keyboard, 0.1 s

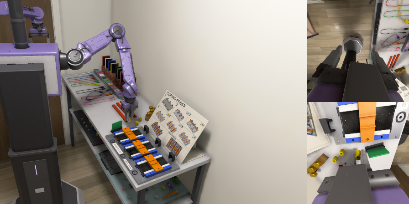R -77 847 1318, 1 100 0, -81 1 -59, 18. L -719 550 1673, 0 100 0, 95 0 32, 94. Base. Camera 923, 4 48 88, 100 -9 0

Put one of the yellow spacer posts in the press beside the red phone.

R> a13 r1 s22 q6 x18
